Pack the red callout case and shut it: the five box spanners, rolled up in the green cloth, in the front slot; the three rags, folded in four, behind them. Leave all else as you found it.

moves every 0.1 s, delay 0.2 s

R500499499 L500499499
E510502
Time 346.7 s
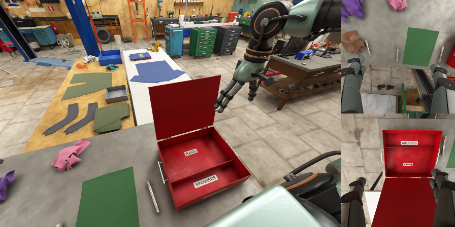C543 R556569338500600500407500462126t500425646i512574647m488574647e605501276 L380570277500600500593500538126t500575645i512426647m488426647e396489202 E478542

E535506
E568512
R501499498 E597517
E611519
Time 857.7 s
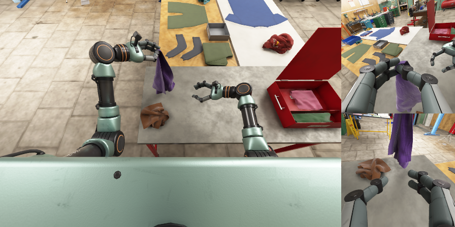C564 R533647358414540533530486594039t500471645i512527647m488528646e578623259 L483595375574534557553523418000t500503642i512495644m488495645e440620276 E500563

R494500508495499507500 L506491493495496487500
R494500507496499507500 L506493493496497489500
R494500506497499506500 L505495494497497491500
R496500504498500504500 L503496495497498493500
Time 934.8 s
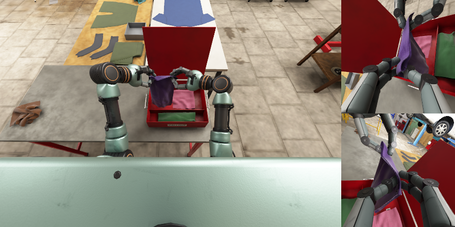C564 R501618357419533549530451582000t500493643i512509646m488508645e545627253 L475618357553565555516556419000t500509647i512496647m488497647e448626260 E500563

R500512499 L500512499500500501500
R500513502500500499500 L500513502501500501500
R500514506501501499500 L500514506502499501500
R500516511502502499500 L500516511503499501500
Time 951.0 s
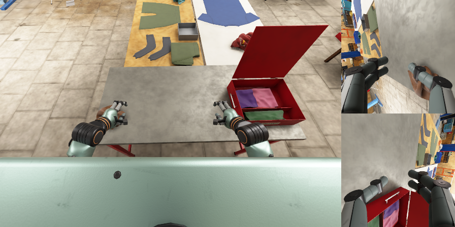C563 R558643325485564575487423563040t500471645i512528647m488528646e586617205 L437643326517564575486577438039t500529645i512472646m488472646e407616206 E500563

B500568503
B500564503
B499560503
B499557503
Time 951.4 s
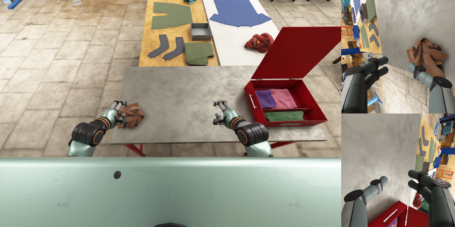C563 R558643325485564575487423563040t500471645i512528647m488528646e587617205 L438643326517564575487577438039t500529645i512472646m488472646e408616207 E500563

B500551502
B500544502
B499537502
B499528501
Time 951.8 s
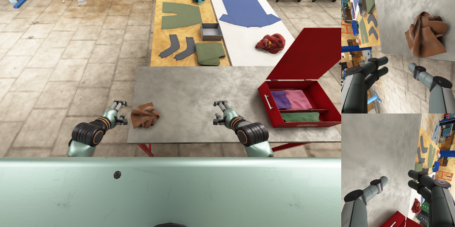C563 R558643325485564575487423563040t500471645i512528647m488528646e586617205 L438643326517564575487577438039t500529645i512472646m488472646e408616207 E500563

B500521501
B500513501
hold
hold
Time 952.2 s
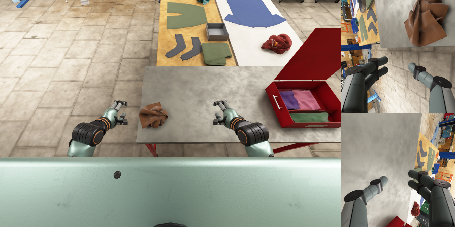C563 R558643325485564575487423563040t500471645i512528647m488528646e587617206 L438643326517564575487577438039t500529645i512472646m488472646e408616207 E500563

hold
hold
hold
hold
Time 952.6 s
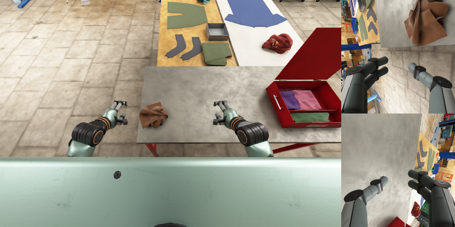C563 R558643325485564575487423563040t500471645i512528647m488528646e585617205 L437642326516564575486577438039t500529645i512472646m488472646e406616206 E500563

L499501499500502500500t500503500i500497500m500497500
L500503499500504500500t500505500i500495500m500495500
L500506499499505500500t500505500i500494500m500494500
L500508499499507500500
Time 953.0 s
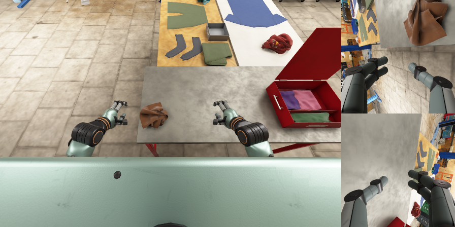C563 R558643325485564575487423563040t500471645i512528647m488528646e586617205 L437643326519564575485577438044t500531645i512470646m488470646e404615207 E500563

L500509499499508501500t500505500i500495500m500495500
L499510498499508501500m500496500
L499510498499507500500t500506500i500494500m500494500
L500510498499507500500t500504500m500496500
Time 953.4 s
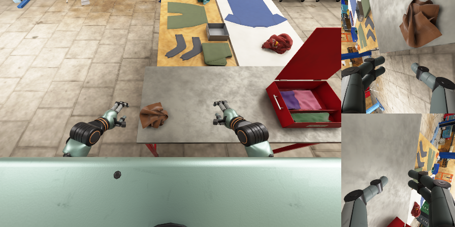C563 R558643325485564575487423563040t500471645i512528647m488528646e586617205 L438648326526565571477576439055t500537645i512465646m488464646e397612209 E500563

L500511499499508500500t500506500i500494500m500494500
L500511499500508500500t500504500m500496500
L500511499500508501500t500506500i500494500m500494500
L500512498499508501500t500503500i500496500m500496500
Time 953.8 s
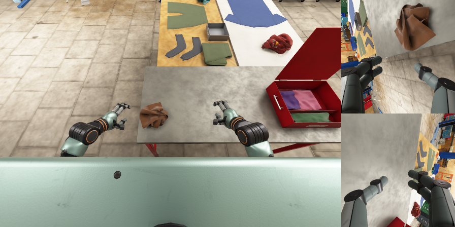C563 R558643325485564575487423563040t500471645i512528647m488528646e585617205 L438652325534566567470575441067t500543645i512459646m488459646e393610211 E500563

L500513499499508500500t500505500i500494500m500494500
L500513499499507500500i500496500m500496500
L500513498499507501500t500506500i500494500m500494500
L500513498499508501500t500504500i500497500m500497500
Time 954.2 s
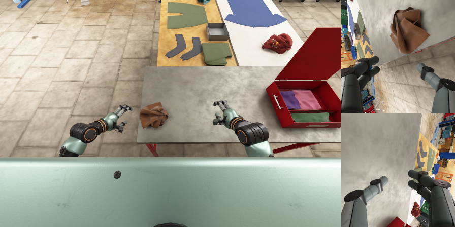C563 R558643325485564575487423563040t500471645i512528647m488528646e586617205 L438658325541567562463574444078t500548645i512453646m488453646e393610212 E500563

L500513499499507500500t500506500i500494500m500494500
L500514499499506500500t500503500i500497500m500497500
L501515498500505500500t500506500i500494500m500494500
L501515498500505501500t500502500i500498500m500498500
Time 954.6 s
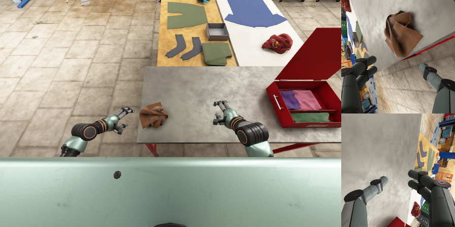C563 R558643325485564575487423563040t500471645i512528647m488528646e586617205 L438665324547568556457573447089t500554645i512447646m488447647e394612214 E500563

L502515498499505501500t500506500i500494500m500494500
L502516498499505500500t500502500i500498500m500498500
L502517498500505500500t500507500i500493500m500493500
L502518499500505501500t500502500i500498500m500497500
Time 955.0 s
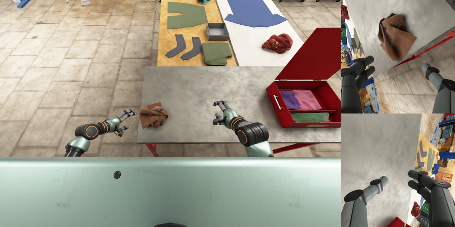C563 R558643325485564575487423563040t500471645i512528647m488528646e585617205 L438672323550569552452572450099t500559646i512443647m488443647e398615216 E500563

L502518498499505501500t500507500i500493500m500493500
L502518498499505500500t500502500i500497500m500498500
L503519498500505500500t500507500i500493500m500493500
L503520499500505501500t500502500i500498500m500497500
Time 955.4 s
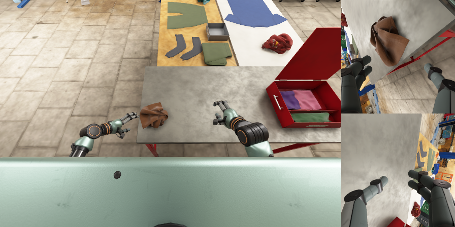C563 R558643325485564575487423563040t500471645i512528647m488528646e585617205 L439680323554569548448572454111t500564646i512437647m488437647e403619218 E500563

L503520499499505501500t500507500i500493500m500493500
L503520498499505501500t500503500i500497500m500498500
L503518498500504500500t500506500i500494500m500494500
L502515499500504500500t500504500i500496500
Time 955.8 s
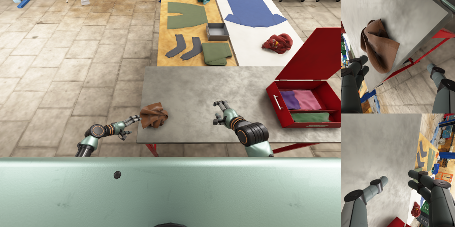C563 R558643325485564575487423563040t500471645i512528647m488528646e585617205 L441689322557570543444571457124t500571646i512430647m488430647e408622222 E500563

L501512499
L501508499500502501500t500501500
L501504499
hold
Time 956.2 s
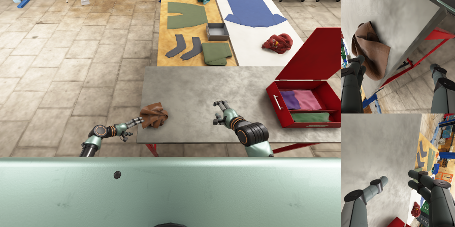C563 R558643325485564575487423563040t500471645i512528647m488528646e585617205 L442695322558570540442571460126t500575646i512426647m488426647e410623225 E500563

hold
L500502499
L501506499
L502509500
L502511500
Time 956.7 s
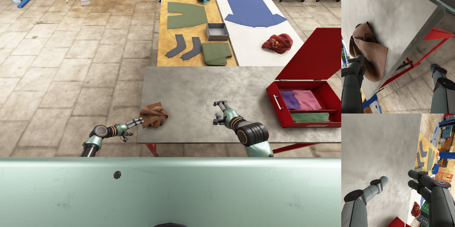C563 R558643325485564575487423563040t500471645i512528647m488528646e585617205 L442696322558571540442571460126t500575646i512426647m488426647e411624225 E500563

L502511500
L502512500
L502511499
L502509499
